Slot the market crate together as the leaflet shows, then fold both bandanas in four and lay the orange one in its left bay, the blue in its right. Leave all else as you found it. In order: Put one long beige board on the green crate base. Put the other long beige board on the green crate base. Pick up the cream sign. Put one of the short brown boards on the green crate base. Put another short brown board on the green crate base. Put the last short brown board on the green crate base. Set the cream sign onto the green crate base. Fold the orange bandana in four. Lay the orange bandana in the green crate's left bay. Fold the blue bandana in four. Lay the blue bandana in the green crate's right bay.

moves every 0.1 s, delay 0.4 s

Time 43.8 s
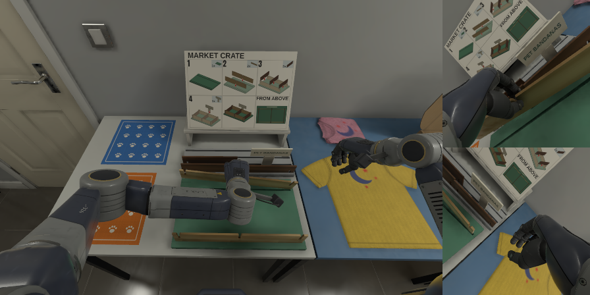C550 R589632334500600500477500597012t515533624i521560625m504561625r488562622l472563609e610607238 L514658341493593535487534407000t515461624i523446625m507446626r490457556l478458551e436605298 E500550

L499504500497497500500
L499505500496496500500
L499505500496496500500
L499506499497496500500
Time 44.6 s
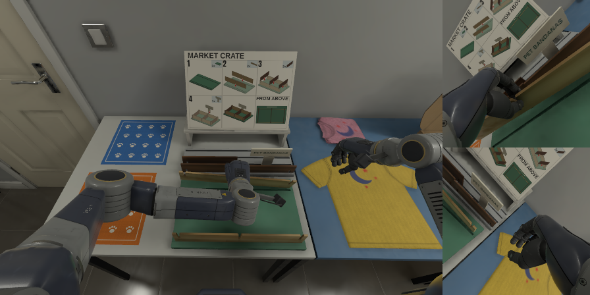C550 R588632334500600500477500597012t515533624i521560625m504561625r488562622l472563609e610607238 L513659341489594533490532406000t515461624i523446625m507446626r490457556l478458551e438605297 E500550

L499502492
L499503494499500500500
L500503497497500500500
L501503502495500499500
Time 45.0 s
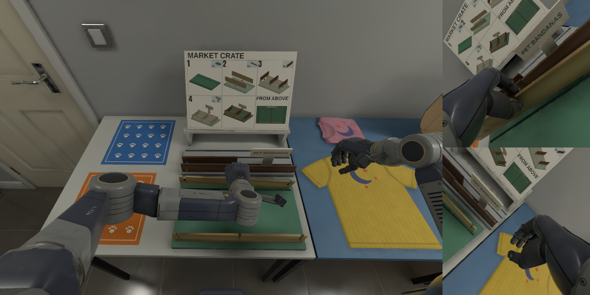C550 R588632334500600500477500597012t515533624i521560625m504561625r488562622l472563609e610607238 L513662340488594531493531405000t515460623i523446625m506446626r490457556l478458551e439607297 E500550

L501503505493500498500
L500504507492499497500
L500503507493499497500e499496503
L499503504495500497500e498497503
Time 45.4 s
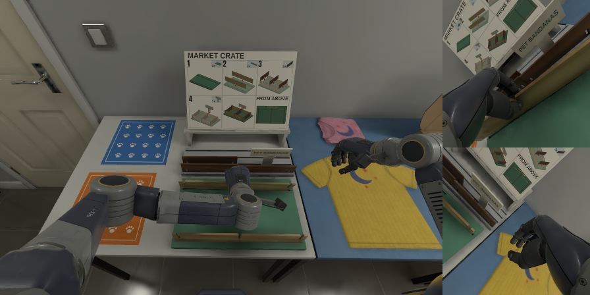C550 R588632334500600500477500597012t515533624i521560625m504561625r488562622l472563609e610607238 L513663338488595529493529404000t515461623i523446625m506446625r490457556l478458551e439608296 E500550

L498503502497500497500
L497504501498500497500
L497504500498500497500
L497503500
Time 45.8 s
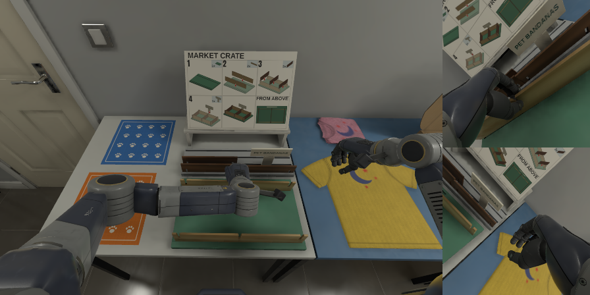C550 R589632334500600500477500597012t515533624i521560625m504561625r488562622l472563609e610607238 L514665340492598519495519402000t515461623i523446625m506446625r490457556l478458551e439607296 E500550

L497502500499500499500
hold
hold
Lt500489496i499508497m500507496
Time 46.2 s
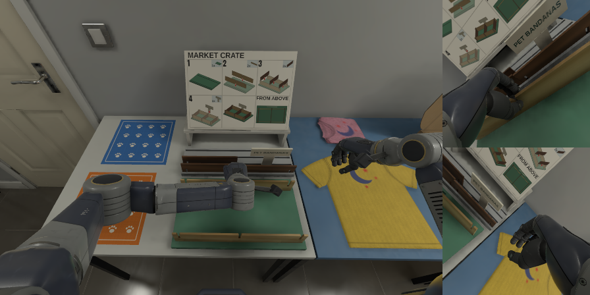C550 R589632334500600500477500597012t515533624i521560625m504561625r488562622l472563609e610607238 L514667341496599515495515401000t515461623i523446625m506446625r490457556l478458551e437607296 E500550

Lt500496499i500503499m500503499
Lt500501500i500499500m500499500
Lt500502500i499498500m499498500
Lt500503500i500497500m500496500
Lt500503500i500497500
Li500497500
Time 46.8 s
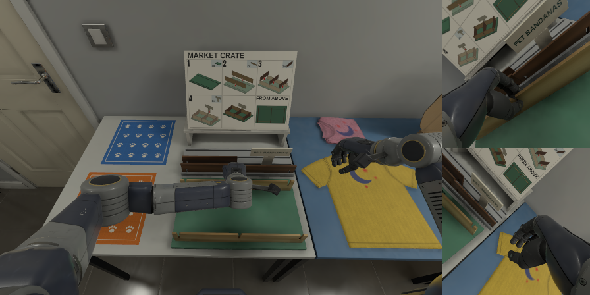C550 R588632334500600500477500597012t515533624i521560625m504561625r488562622l472563609e610607238 L513667342497599514495514401000t515461623i523446625m507446625r490457556l478458551e436607296 E500550

Lt500501500i500497500m500497500r500501502l500501501
Lr500503503l500500503
Lt500501501r500502506l500501503
L499498499r500501504l501502506
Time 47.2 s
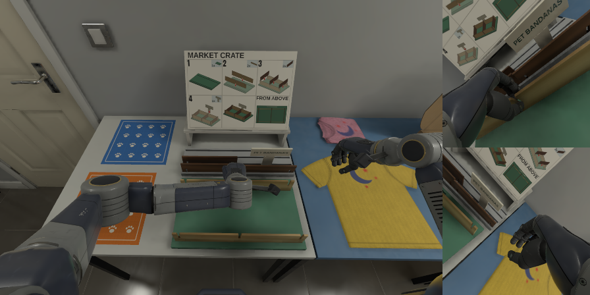C550 R588632334500600500477500597012t515533624i521560625m504561625r488562622l472563609e610607238 L513668342497599514495514401007t515464624i523443625m506442626r490457556l478458551e436607296 E500550

L499494499t500501501
L500487499t500501500r500500502l500500503
L503476500i501500500r500500502l500500502
L507466502r500500502e505486510
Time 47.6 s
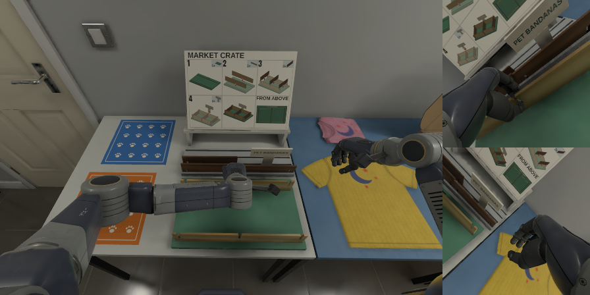C550 R589632334500600500477500597012t515533624i521560625m504561625r488562622l472563609e610607238 L513668342497599514495514401011t515466624i523440625m506440626r490460559l478459554e436607296 E500550

L517462506r500500502e516482514
L527463511r500500502e527481515
L534467516r500500502l501500501e534480514
L536472521500499499500e538479511
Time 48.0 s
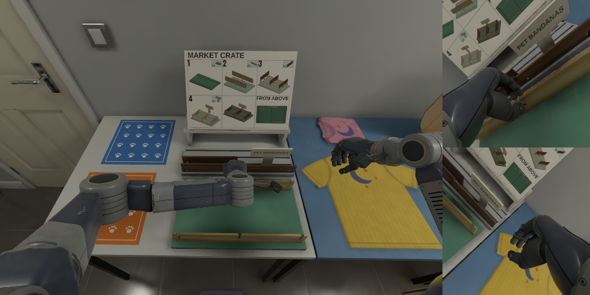C550 R589632334500600500477500597012t515533624i521560625m504561625r488562622l472563609e610607238 L514662342497599514495514401013t515467624i523440625m506439626r490460563l478460558e436606297 E500550

L536481527499499498500e539480507
L534489532498499497500
L530496533499498497500
L526502530
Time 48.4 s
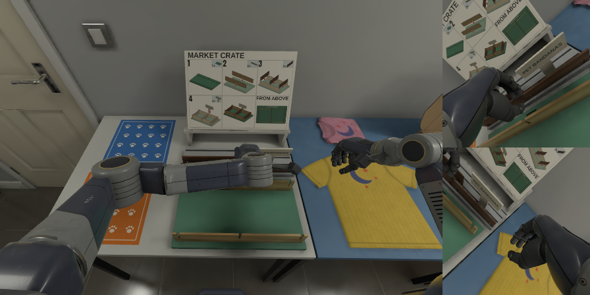C550 R589632334500600500477500597012t515533624i521560625m504561625r488562622l472563609e610607238 L525647347497599514495513401013t515467624i524440625m506439626r490460565l478461559e446598303 E500550

L518505521500500498500
L509505512500500499500
L502503505
hold
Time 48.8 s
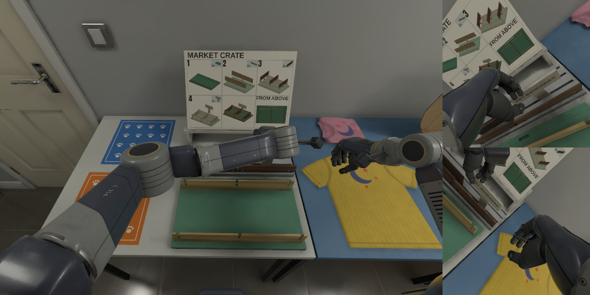C550 R588632334500600500477500597012t515533624i521560625m504561625r488562622l472563609e610607238 L540642360499599511498511401013t515467624i524440625m506439626r490460566l479461560e464590304 E500550

hold
hold
L499505499
L499511499
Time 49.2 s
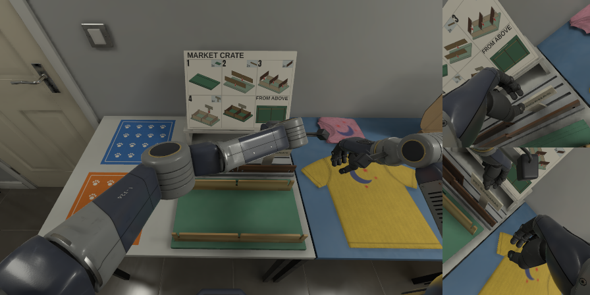C550 R588632334500600500477500597012t515533624i521560625m504561625r488562622l472563609e610607238 L546644366500599510499510401013t515467624i524440625m506439626r490460566l479461560e473588302 E500550

L499515499
L498516499
L498516499
L498516499t500496500i500504500m500505500
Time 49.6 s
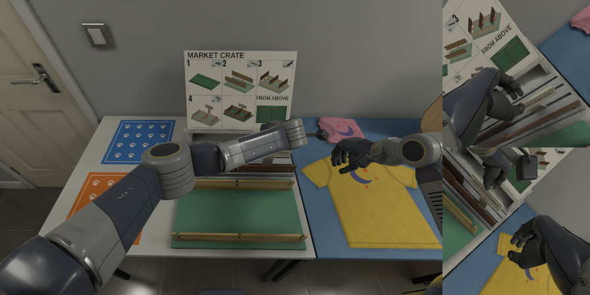C550 R588632334500600500477500597012t515533624i521560625m504561625r488562622l472563609e610607238 L546644366500599510499510401013t515467624i524440625m506439626r490460566l479461560e473588301 E500550

L499512498t500495500i500505500m500506500
L499507498i500506500m500506500
L499503499t500496500i500506500m500501499
Lt500496500i499501499
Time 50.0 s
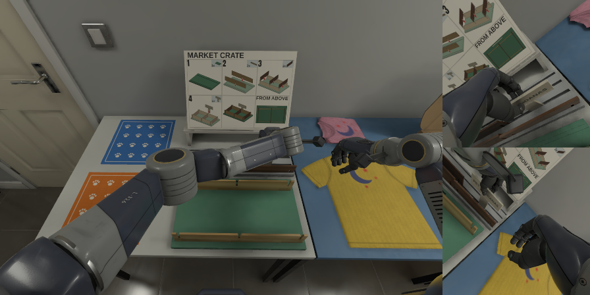C550 R588632334500600500477500597012t515533624i521560625m504561625r488562622l472563609e610607238 L546652366500599510499510401013t515467624i524440625m506439626r490460566l479461560e474591300 E500550

Lt500497499i499503499m500503499
Lt501493497i498505498m499506498r500500498l500500498
Lt501488495i498509497m499509497r500500497
Lt501487495l501500497
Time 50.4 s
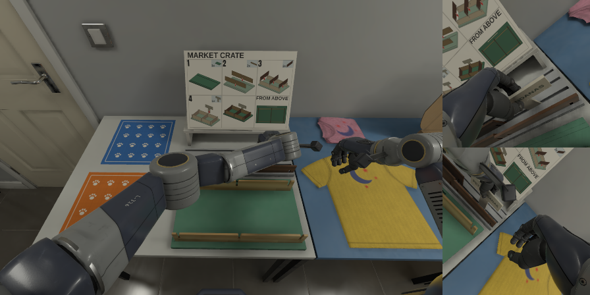C550 R588632334500600500477500597012t515533624i521560625m504561625r488562622l472563609e610607238 L546656367500599511499511401004t515463624i525444626m507444626r490460566l479461560e476592298 E500550

Lr500500497
Lr500500497l501500497
hold
L499496498r500500497l500500498
L499491498r500499497l500500498
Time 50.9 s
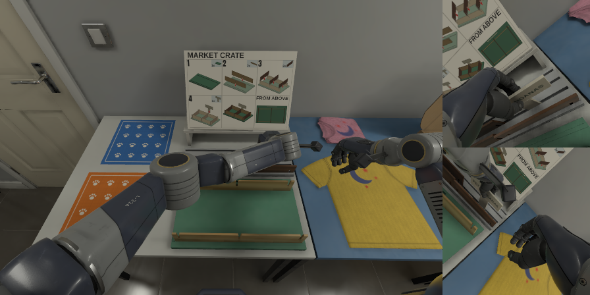C550 R588632334500600500477500597012t515533624i521560625m504561625r488562622l472563609e610607238 L546656366500599511499511401002t515462624i524445626m506445625r490460564l479461558e476592298 E500550

L499480498e496491506
L497471499r500499498l500499498e493488508
L496462499e491486509
R497500500 L493458498500501500500e487486511
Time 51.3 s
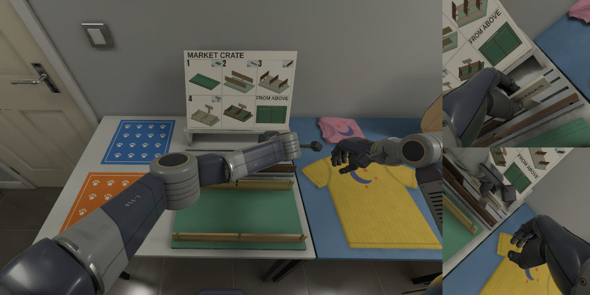C550 R588632334500600500477500597012t515533624i521560625m504561625r488562622l472563609e610607238 L546655366500599510499510401001t515462624i524445626m506445626r490460560l479461555e476592298 E500550

R489501502 L482464496500503500500r500499499l500499499
R479502505501501500500 L468475494500504500500
R465504509501502500500 L455487492499505500500
R454506512501503500500 L447495491499507500500r499499499l500499499e441510503
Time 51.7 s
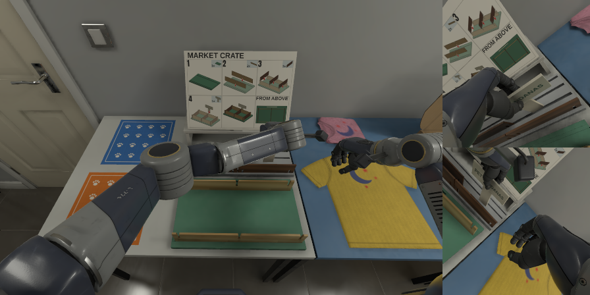C550 R588632334500600500477500597012t515533624i521560625m504561625r488562622l472563609e610607238 L545642366500599511498511401001t515462624i524445626m506445626r490459557l479460552e472588302 E500550

R448508514501503500500 L444498490499508500500e439511497
R448508514502503500500 L445499490500508500500e441511491
R448507514502503500500 L446499490500507500500e444510486
R449507514502503500500 L445498489499507501500e446508482
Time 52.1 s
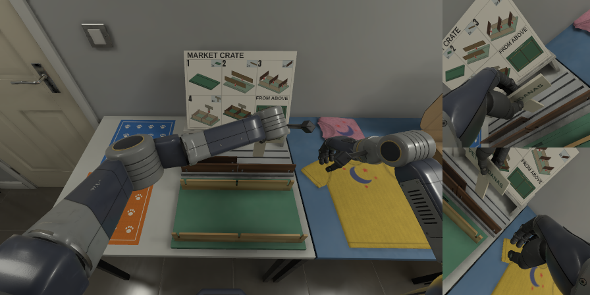C550 R580633337500600501478499598012t515533624i521560625m504561625r488562622l472563609e608609242 L533633364501599511493511401001t515462624i524445626m506445626r490458557l478459552e455588307 E500550

R449508514502503500500 L445498489499508500500e447506477
R448508514502503500500 L445499490499508500500e449504473
R448508515501503500500 L446499490499507500500e453503470
R449509516500503500500 L446498490499507500500e456501467
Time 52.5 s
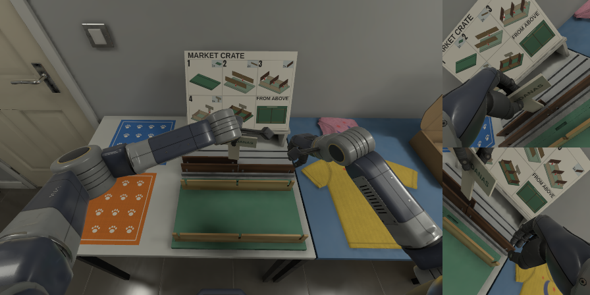C550 R555638345500600502483498599012t515533624i521560625m504561625r488562622l472563609e603613254 L507632360502599511481511403001t515462624i524445626m506445626r490458556l478458551e429592303 E500550

R450511517499502500500 L446497490500507500500e458498464
R451512518498502500500 L446498490500507500500e462495463
R452512519498502500500 L446498490499508501500
R452512519497501500500e462487533 L447497490499508501500
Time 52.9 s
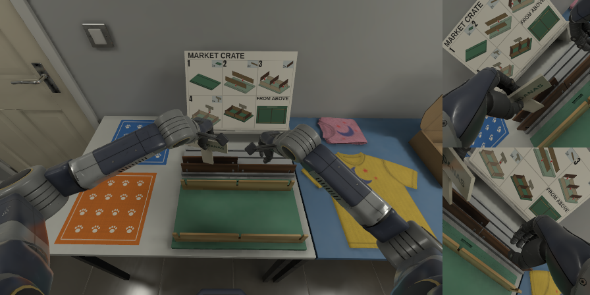C550 R533642352500600503488497599012t515533624i521560625m504561625r488562622l472563609e593614270 L484632356503599510470510405001t515462624i524445626m506445626r490458556l478458551e407595291 E500550

R453513519497501500500e459484530 L447497490500507500500
R456514519497501500500e457485525 L447498490500507500500
R462519516e460489518 L447498490499507500500
R470522513499501500500 L447498490499508500500
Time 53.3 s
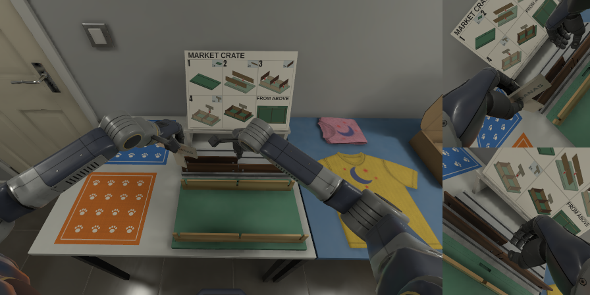C550 R512647360500600500491500600012t515533624i521560625m504561625r488562622l472563609e579610286 L460631352504600509459510409001t515462624i524445626m506445626r490458556l478458551e390593275 E500550

R480521509 L449497490500508500500
R489517505 L455497491500507501500
R496510502 L467498493500505501500
R500504500 L480498495500503500500
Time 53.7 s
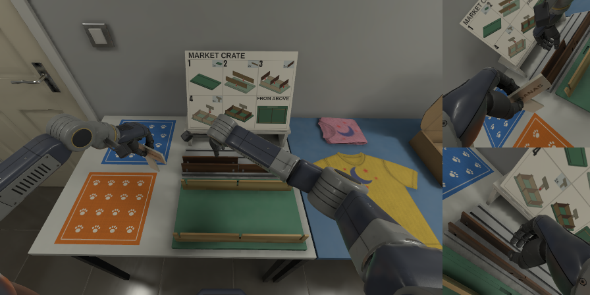C550 R495654367501600495492505600013t515533624i521560625m504561625r488562622l472563609e561604297 L440630349505600508451510413001t515462624i524445626m506445626r490458556l478458551e380590258 E500550

L491499497
hold
L501500499499500501500
hold
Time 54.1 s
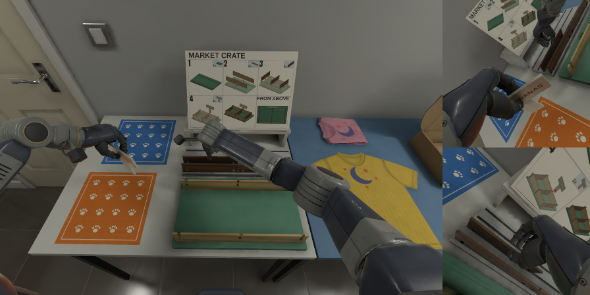C550 R488661370501600494492506600013t515533624i521560625m504561625r488562622l472563609e553604298 L419630345506600508442510419001t515462624i524445626m506445626r490458556l478458551e378590248 E500550

L501499499
hold
R502499499 L502498499
R503499499 L503499499e499497502
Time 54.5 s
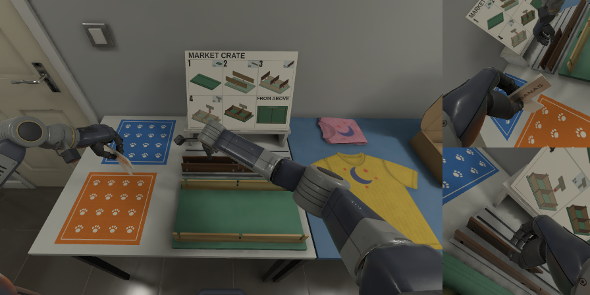C550 R488662370501600495492505600013t515533624i521560625m504561625r488562622l472563609e553604298 L418630345506600507442509419001t515462624i524445626m506445626r490458556l478458551e378590247 E500550

hold
hold
hold
R501503499
R502508499
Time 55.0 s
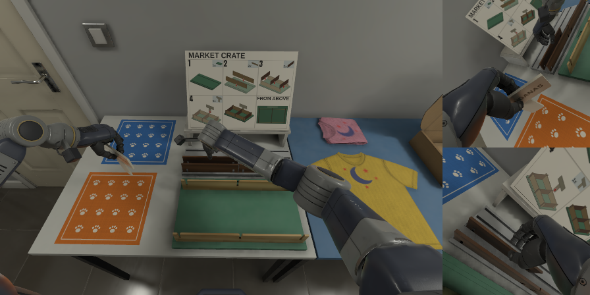C550 R489661370501600495492505600013t515533624i521560625m504561625r488562622l472563609e553604298 L418630345505600507442509419001t515462624i524445626m506445626r490458556l478458551e378589248 E500550

R501512499
R501514499
R501515499
R502513499t500505500i500497500m500496500r500495500l500496500
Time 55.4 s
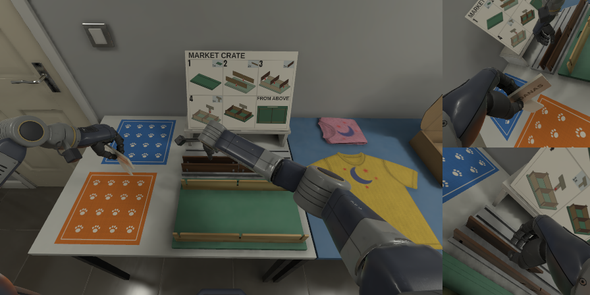C550 R489663370501600495492505600013t515533624i521560625m504561625r488562622l472563609e553604298 L418630345505600507442509419001t515462624i524445626m506445626r490458556l478458551e378589248 E500550

R501508499i500496500m500495500r500494500l500495500
Rt500505500m500495500r500494500l500495500
Rt500505500i500496500m500495500r500494500l500495500
Rt499500500i500501500m500495500r500495500l500495500
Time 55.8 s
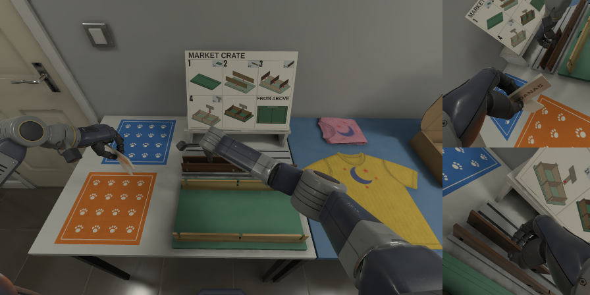C550 R489669370501600494492506600012t515533624i521560625m504561625r488562622l472563609e552606297 L418630345505600507442509419001t515462624i524445626m506445626r490458556l478458551e378589248 E500550

Rt500502500i500499500m500499500l500495500
Rt501507498i500498499m500499499
R501500499t501512496i500495499
Rt501513495i500495498m500497498r500498499
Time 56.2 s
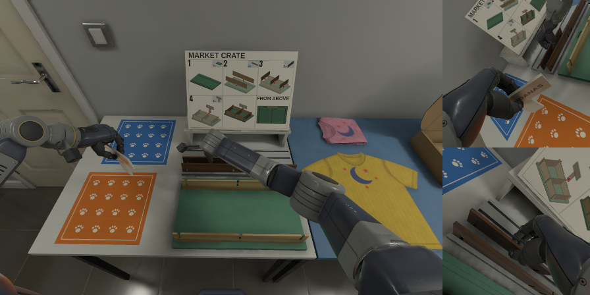C550 R489671371501600495492505600003t515537625i521557626m504555626r487554622l472557609e551606296 L418630345505600507442509419001t515462624i524445626m506445626r490458556l478458551e378589248 E500550

Rr500497499
Rt501512496i499494498m500496498r501496498l500499500
R501499498
R501496498
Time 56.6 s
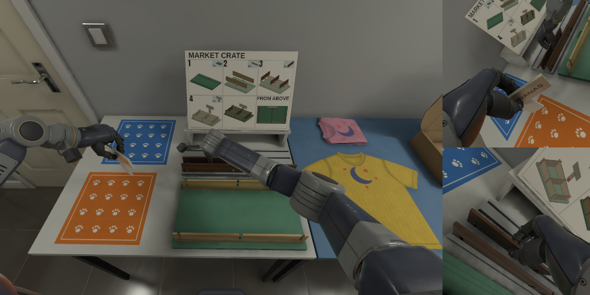C550 R489671371501600495492505600002t515539625i521556625m504555626r487553623l472553609e551606296 L418630345505600507442509419001t515462624i524445626m506445626r490458556l478458551e378589248 E500550

R501491499r500497499
R501480499
R501470499e507491506
R501459499500499500500e508487509
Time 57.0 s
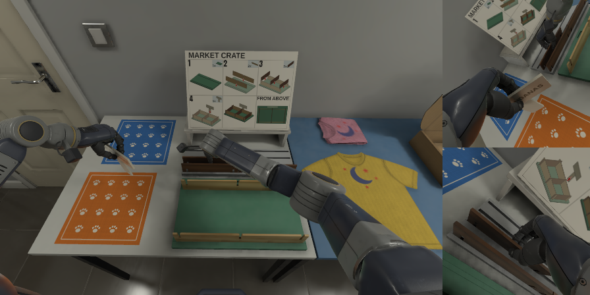C550 R489671370501600495492505600002t515539624i521556625m504555625r487552622l472552609e551606296 L418630345505600507442509419001t515462624i524445626m506445626r490458556l478458551e378589248 E500550

R500454496500498500500e508486509
R498459490500492500500
R494471482500485500500
R491485474499478500500t500512496i500492497
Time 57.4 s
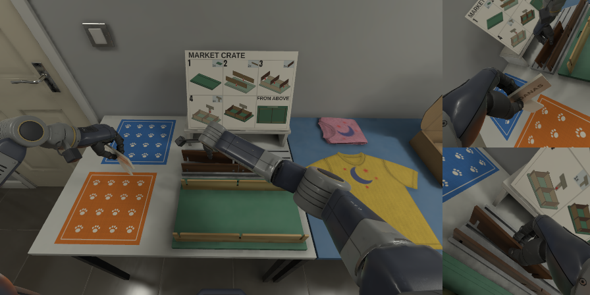C550 R489661370501600495492505600001t516539624i521557626m504554625r487551622l472552609e553604297 L418630345505600507442509419001t515462624i524445626m506445626r490458556l478458551e378589248 E500550

R489495468499472501500 Lt500487495m500506497r500499500
R488499466500470501500
R488500466500470500500e513503495
R487500465500469500500e510500497
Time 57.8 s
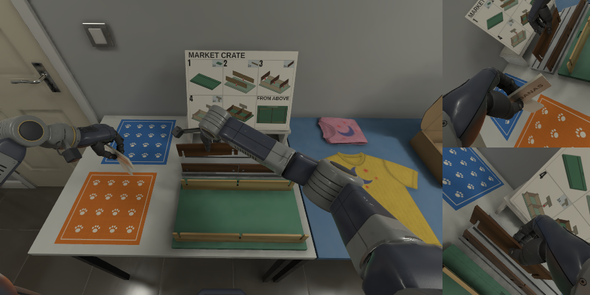C550 R487645365502600496476505597001t516539624i521557626m504554625r487551622l472552609e558601299 L418629345505600507442509419001t515462624i524445626m506445626r490458556l478458551e377589248 E500550

R487499466500469501500e508501497
R488500466500470501500e504501498
R488500466500470500500e501500500
R488499466500470500500e498499502
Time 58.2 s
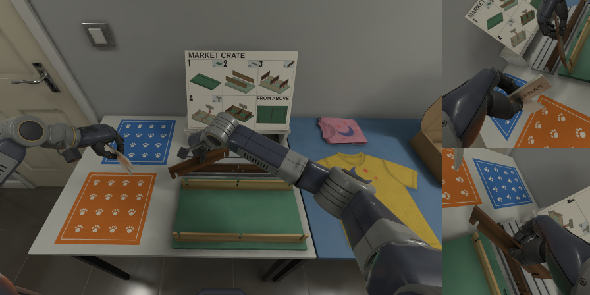C550 R481645351503600497436505577001t515539624i521556625m504554625r487551622l472552609e565604297 L418630345505600507442509419001t514461624i524446626m507445626r490457556l478458551e377589248 E500550

R487499465499470501500e496498503
R488499466499470500500 L501498499
R489500467500471500500
R491504473500476501500
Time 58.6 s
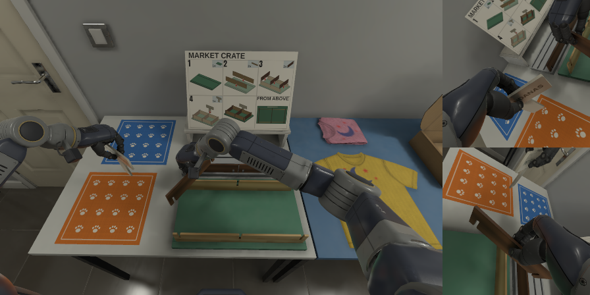C550 R475646336504600499409504540001t515539624i521556625m504554625r487551622l472552609e567604296 L418630345505600507442509419001t514461624i524446626m507445626r490457556l478458551e377589248 E500550

R493507480500483501500
R497508489500491500500
R500507496500496500500
Rt499512496
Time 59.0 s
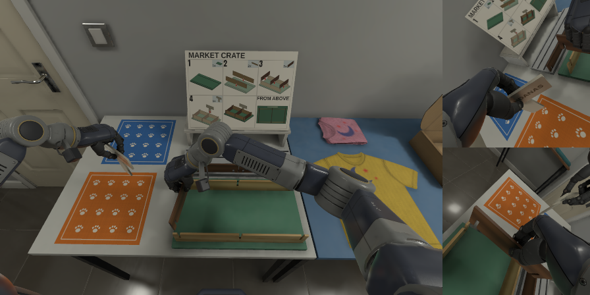C550 R470645324504600500400504502001t515539624i521556625m504554625r487551622l472552609e565603297 L418629345505600507442509419001t514461624i524446626m507445626r490457556l478458551e377589248 E500550

R501500499
hold
hold
R501501499499500501500
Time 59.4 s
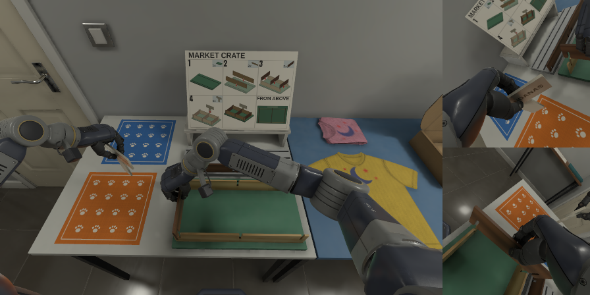C550 R468649319504600501401504485001t515539624i521556625m504554625r487551622l472552609e562605296 L418629345505600507442509419001t514461624i524446626m507445626r490457556l478458551e378589248 E500550

R501503500
R501505501499500502500
R501508501499500502500
R501512500
R501514499 Lt501488496m499507497
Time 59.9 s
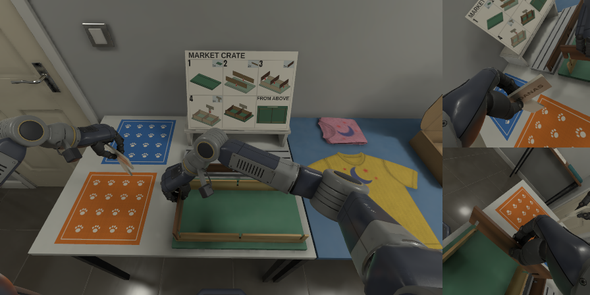C550 R468650319503600500401503485001t515539624i521556625m504554625r487551622l472552609e562605296 L418629345505600507442509419001t514461624i524446626m507445626r490457556l478458551e378589248 E500550

R501514499
R501511499
hold
R501501499
